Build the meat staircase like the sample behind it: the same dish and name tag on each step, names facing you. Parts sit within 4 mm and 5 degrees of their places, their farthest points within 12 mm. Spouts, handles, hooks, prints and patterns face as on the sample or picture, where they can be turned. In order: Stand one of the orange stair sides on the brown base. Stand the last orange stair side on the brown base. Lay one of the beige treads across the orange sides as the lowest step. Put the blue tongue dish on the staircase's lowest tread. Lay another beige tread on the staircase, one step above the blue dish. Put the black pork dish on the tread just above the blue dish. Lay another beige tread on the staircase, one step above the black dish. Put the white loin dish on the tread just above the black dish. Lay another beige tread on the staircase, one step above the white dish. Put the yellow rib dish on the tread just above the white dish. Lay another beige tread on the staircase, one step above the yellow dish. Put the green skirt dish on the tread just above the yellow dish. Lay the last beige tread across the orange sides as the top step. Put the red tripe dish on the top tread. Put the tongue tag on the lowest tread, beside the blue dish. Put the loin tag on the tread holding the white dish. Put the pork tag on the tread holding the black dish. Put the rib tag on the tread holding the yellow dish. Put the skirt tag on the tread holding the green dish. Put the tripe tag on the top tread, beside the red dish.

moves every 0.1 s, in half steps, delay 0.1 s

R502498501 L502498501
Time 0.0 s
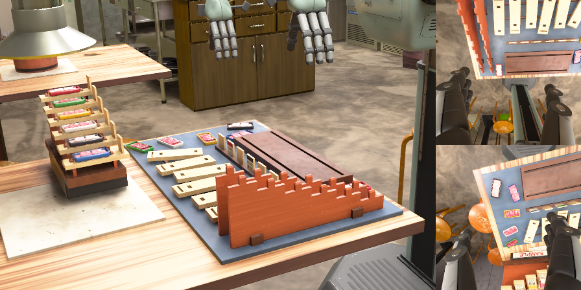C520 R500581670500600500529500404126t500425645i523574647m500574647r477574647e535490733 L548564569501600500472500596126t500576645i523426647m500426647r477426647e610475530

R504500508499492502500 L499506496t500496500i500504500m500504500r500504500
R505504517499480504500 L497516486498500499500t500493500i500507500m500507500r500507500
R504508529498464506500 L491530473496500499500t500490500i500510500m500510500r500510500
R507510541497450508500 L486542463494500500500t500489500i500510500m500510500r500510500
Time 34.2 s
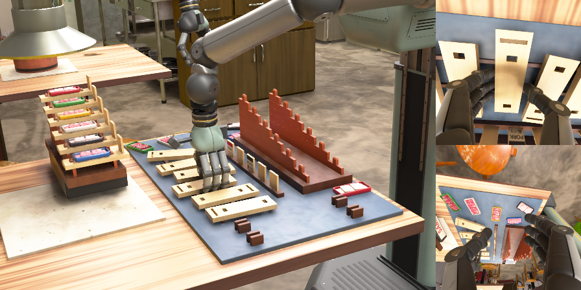C520 R484593693515596479581500559058t500461645i523537647m500537647r477537647e528509758 L491642576500600500460500592049t500535645i523468646m500469647r477467647e553534555

hold
Lr500505500
hold
hold
Lr500505500
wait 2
Lt500496500i500502500m500502500r500502500
Lt500488498i500506499m500506499r500506499
Lt500480495i500510498m500511498r500510498
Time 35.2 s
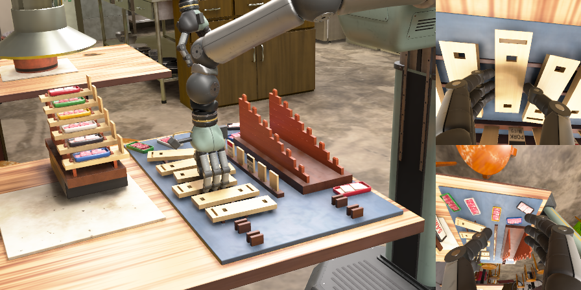C520 R484593693515596479581500559058t500461645i523537647m500537647r477537647e529509758 L491642576500600500460500592048t500535645i523468646m500469647r477469646e553533555

Lt500479494i500511498m500512497r500512497
L504498502t500479494i500512498m500513497r500514497
L504482502499498502500
L509462500499490502500m500513497
L524446501502470501500
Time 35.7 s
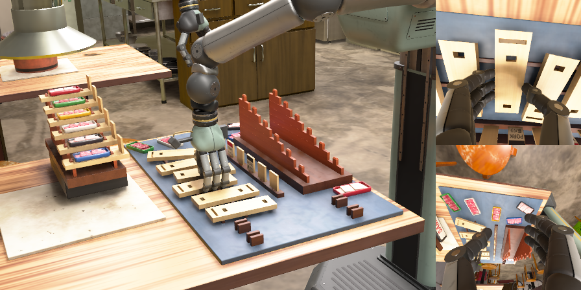C520 R484593693515596479581500559058t500461645i523537647m500537647r477537647e529509758 L491641576500600500460500591045t500532644i523470646m500470646r477470646e553533554

L542442501502450501500
L551448501500436500500
L555456501500428500500
L557466502501424498500e529488456
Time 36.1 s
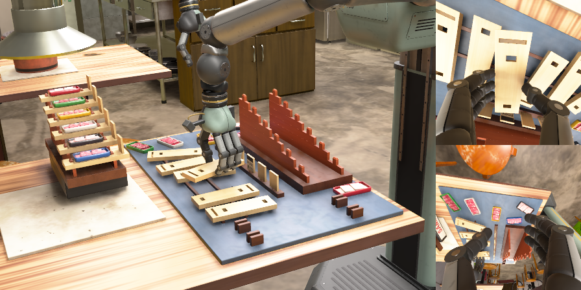C520 R485593693515596479581500559058t500461645i523537647m500537647r477537647e529509758 L498630577499600500432500573044t500532644i523470646m500470646r477470646e558527545

L557470502501424498500e526476466
L559474503500422500500e524480470
L557476502500422500500e522478475
L557480502501422498500e521480477
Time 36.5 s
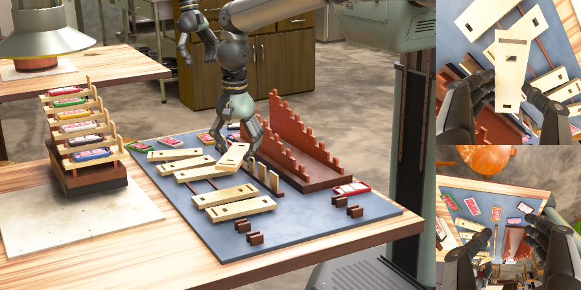C520 R484593693515596479581500559058t500461645i523537647m500537647r477537647e529509758 L510624577499600500403499525044t500532644i523470646m500470646r477470646e565523536

L558482500501422498500e521476481
L558486500500422500500e525480477
L558486500500424500500e526488475
L560486501503422499500e523484480
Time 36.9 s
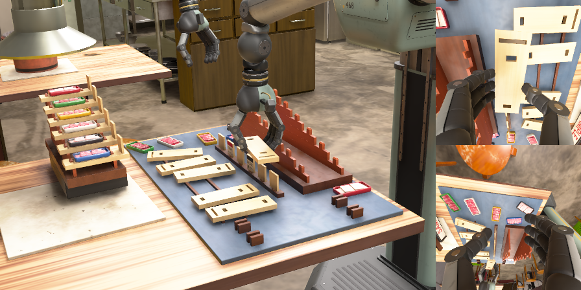C520 R484593693515596479581500559058t500461645i523537647m500537647r477537647e529509758 L522620578499600499405499468044t500532644i523470646m500470646r477470646e570518530

L558488500502424501500e523488480
L560492501500422500500e522502479
L558496500501424498500e521504481
L556498499501424498500e518490487
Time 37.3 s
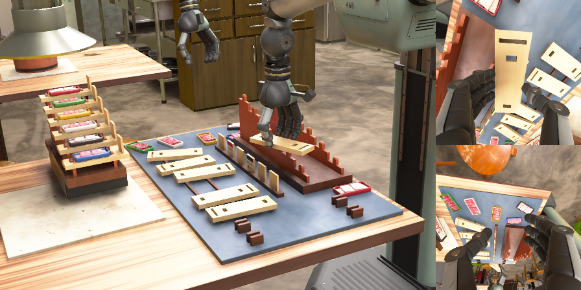C520 R485593693515596479581500559058t500461645i523537647m500537647r477537647e528509758 L535618578499600499438499421044t500532644i523470646m500470646r477470646e576516525

L558500500501422498500e522488484
L560504501500422500500e520502483
L560512501500424500500e518516482
L555520503503428499500e514524485
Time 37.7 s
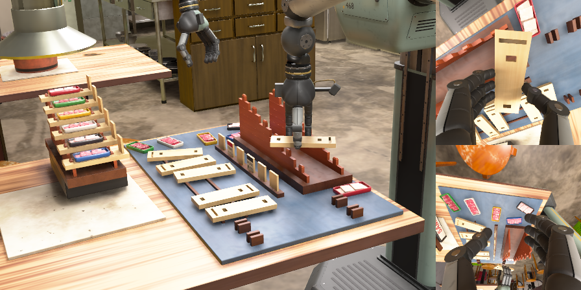C520 R484593694515596479581500559058t500461645i523537647m500537647r477537647e529509758 L549618579500600499498499400044t500532644i523470646m500470646r477470646e581516520

L550530503503436499500
L533536501500458500500
L521538499500476500500
L509522500
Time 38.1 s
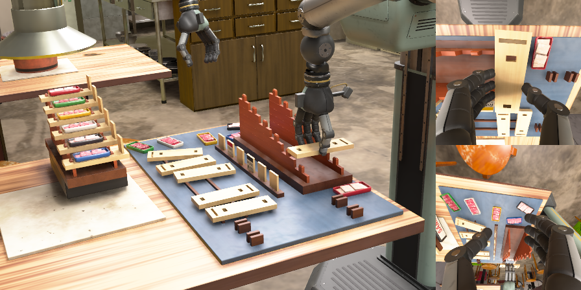C520 R485593693515596479581500559058t500461645i523537647m500537647r477537647e528509758 L557624579500600500535500407044t500532644i523470646m500470646r477470646e583521518

hold
hold
L501500498
L501502498
L500506500
